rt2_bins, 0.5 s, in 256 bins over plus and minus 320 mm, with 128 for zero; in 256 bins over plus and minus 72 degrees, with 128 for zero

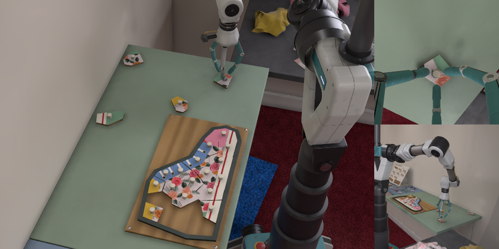R 178 -508 45, 1 1 -100, -32 -95 -1, 29, tips 0 -21 199, 18 11 200, -18 10 200. Base. Camera 462 1004 1420, -7 -68 -73, -100 9 1

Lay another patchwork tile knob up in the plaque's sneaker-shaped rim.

0 128 128 121 128 128 128 224 128 130 128 126 127 127 130 126 127 128 128 128
